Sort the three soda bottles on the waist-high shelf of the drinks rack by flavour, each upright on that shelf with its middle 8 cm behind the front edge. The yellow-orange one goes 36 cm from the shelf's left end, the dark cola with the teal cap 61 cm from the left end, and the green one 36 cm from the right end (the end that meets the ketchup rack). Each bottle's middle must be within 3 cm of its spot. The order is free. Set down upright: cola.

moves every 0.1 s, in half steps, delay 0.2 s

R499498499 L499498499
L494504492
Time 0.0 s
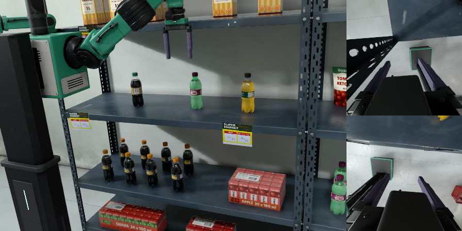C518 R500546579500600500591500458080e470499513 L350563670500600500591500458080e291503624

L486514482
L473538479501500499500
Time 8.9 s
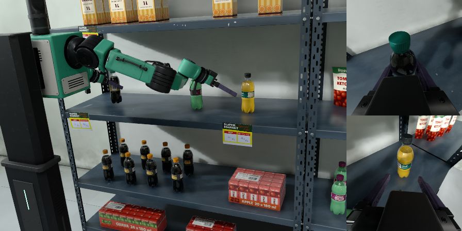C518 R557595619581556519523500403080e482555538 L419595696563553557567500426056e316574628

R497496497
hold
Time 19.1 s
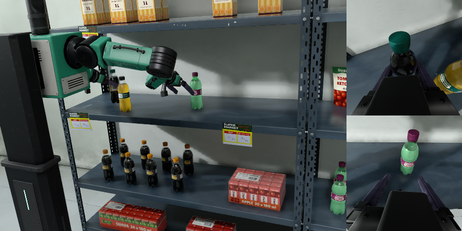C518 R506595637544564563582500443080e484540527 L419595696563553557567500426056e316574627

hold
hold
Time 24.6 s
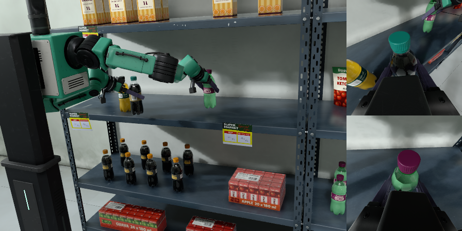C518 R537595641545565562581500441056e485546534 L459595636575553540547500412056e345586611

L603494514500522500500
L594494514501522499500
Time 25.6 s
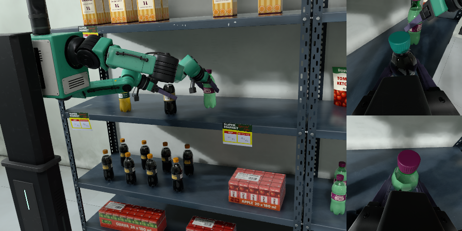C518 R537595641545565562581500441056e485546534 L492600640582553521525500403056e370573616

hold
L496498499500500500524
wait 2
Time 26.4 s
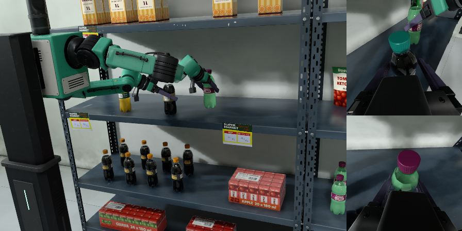C518 R537595641545565562581500441056e485546534 L492600640582553521524500403080e370573616

R524492428500520500500 L427480480
R529494413500524500500 L418478478
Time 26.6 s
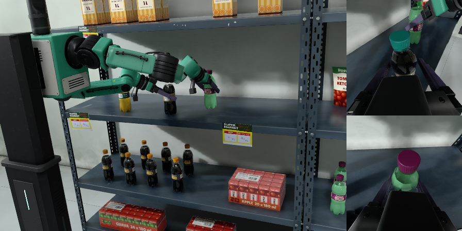C518 R538596638547564561579500439056e485543531 L489599639582553521524500403080e365576617

R530496415500524500500 L426480477
R526504432500518500500 L439484472
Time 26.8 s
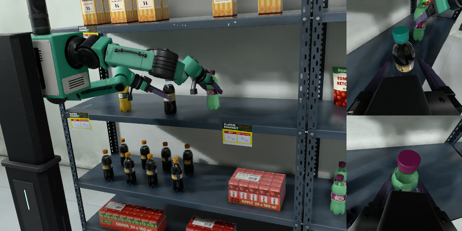C518 R542596629552564556574500432056e484537527 L481597637582553521525500403080e357579618

R516516458499512499500 L448490465e459514498
R506520478 L457492464
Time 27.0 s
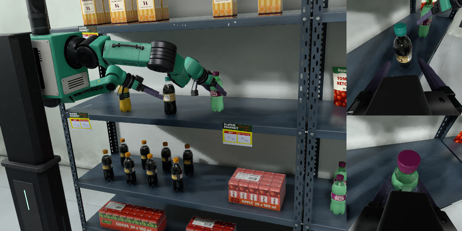C518 R544595622555564553569500427056e484534525 L475595635582553521525500403080e354581618

R498518490500502500500 L464492471
R497510495 L475494480
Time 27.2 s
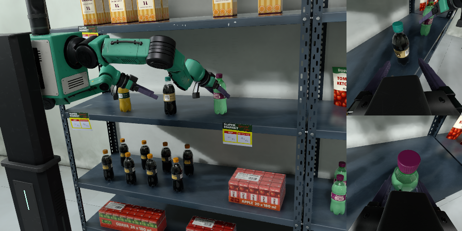C518 R547597617558564550565500424056e484532524 L469594631582553521525500403080e349582618

R496502496 L487498491
hold
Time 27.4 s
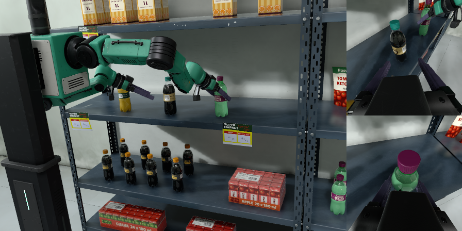C518 R547600616558564550565500424056e484532524 L465593628582553521525500403080e346583617

hold
hold
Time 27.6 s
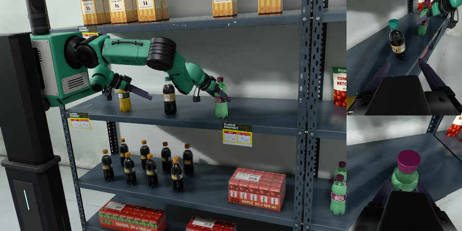C518 R547600616558564550565500424056e484533524 L464593627582553521525500403080e345584617

hold
R499498499500500500524
hold
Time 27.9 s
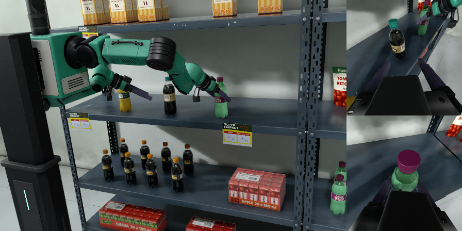C518 R547600616558564550565500424056e484533524 L464593627582553521524500403080e345584617

hold
hold
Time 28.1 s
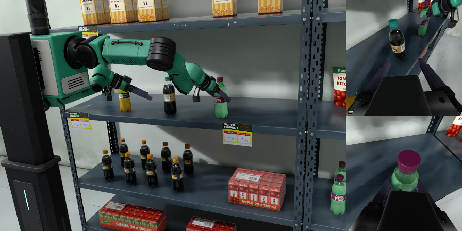C518 R547600616558564550565500424056e484533524 L464593627582553521524500403080e345584617

R494498498
R482494487
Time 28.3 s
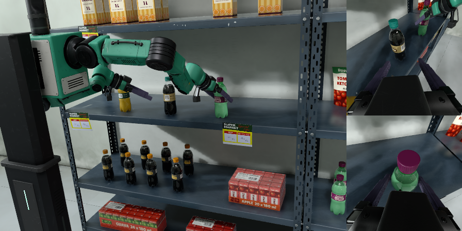C518 R547601616558564549565500424080e484533524 L464593627582553521524500403080e345584617

R466488472
R442480454e486428474
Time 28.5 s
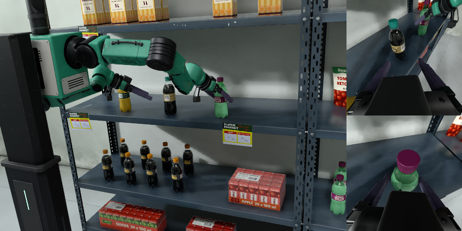C518 R547601616558565549565500424080e484531524 L464593627582553521524500403080e345584617

R421476438
R414474429
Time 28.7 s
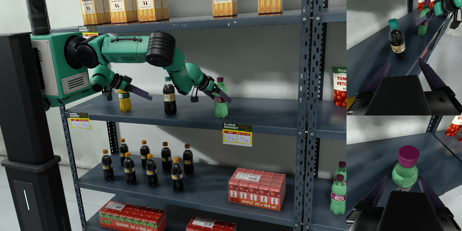C518 R544600613558564549565500424080e484527523 L464593627582553521524500403080e345584617

R417476431
R436480449
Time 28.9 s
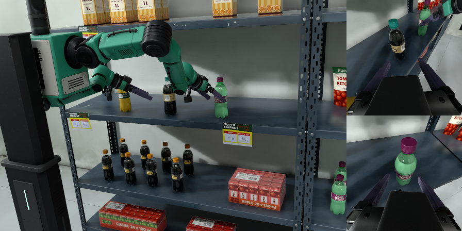C518 R533597605559564549565500424080e479513517 L464593627582553521524500403080e345584617

R457488467
R478494483
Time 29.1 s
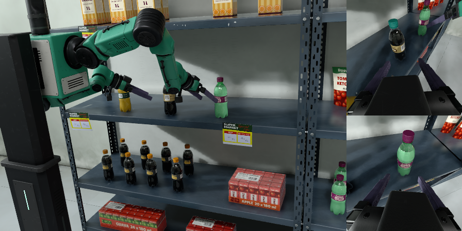C518 R525594597559564550565500424080e474508513 L464593627582553521524500403080e345584617

hold
hold
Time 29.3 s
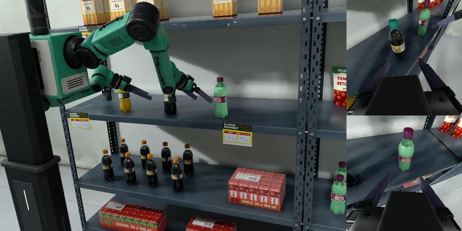C518 R521593595559564550565500424080e473506512 L464593627582553521524500403080e345584617

hold
hold
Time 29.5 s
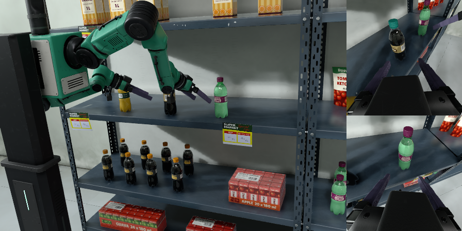C518 R521593594558564550565500424080e473506512 L464593627582553521524500403080e345584617

hold
hold
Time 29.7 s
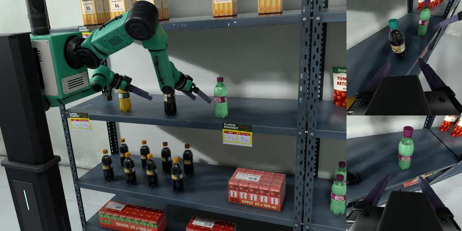C518 R522593594558564550565500424080e473506512 L464593627582553521524500403080e345584617

hold
hold
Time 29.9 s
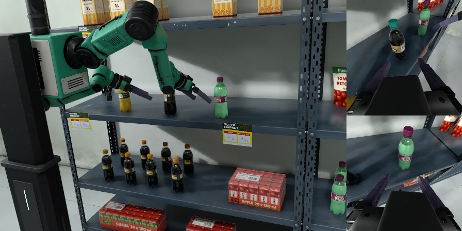C518 R521593594558564550565500424080e473506512 L464593627582553521524500403080e345584617

hold
hold
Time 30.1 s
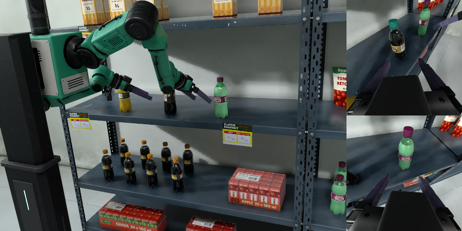C518 R521593594558564549565500424080e473506512 L464593627582553521524500403080e345584617

hold
hold
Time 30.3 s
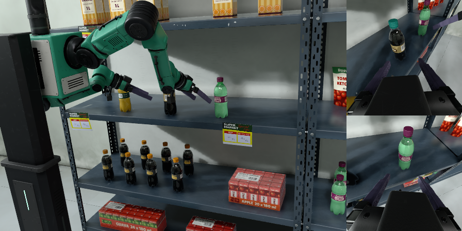C518 R521593594558564549565500424080e473506512 L464593627582553521524500403080e345584617

done
